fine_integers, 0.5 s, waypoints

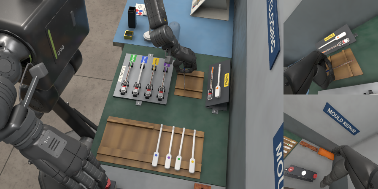R 311 -382 494, 0 0 -100, 100 0 0, 96, tips 15 -12 123, 21 106 124, 4 106 125, -13 107 122, -28 104 102. L 375 326 43, 1 -1 -100, -92 -39 0, 0, tips 18 -37 107, 19 -52 108, 7 -43 69, -10 -41 62, -21 -40 56. Base. Camera 532 -590 1102, -22 56 -80, 93 35 0
31098,-38246,49408,-22193,-22196,-15,9600,1495,-1203,12306,2111,10564,12424,395,10632,12533,-1255,10668,12163,-2815,10435,10223,37518,32636,4279,26135,-17305,209,0,1770,-3703,10651,1921,-5181,10813,676,-4337,6949,-993,-4059,6168,-2100,-4009,5561,0,0,0

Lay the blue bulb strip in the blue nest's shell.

31118,-38246,49408,-22195,-22199,-6,9600,1492,-1201,12307,2112,10562,12425,393,10631,12533,-1256,10666,12164,-2816,10434,10224,25321,30929,4191,25118,-18346,509,41,1749,-3861,10542,1998,-4949,10696,673,-4338,6940,-1001,-4059,6155,-2055,-4017,5550,41,-58,-8
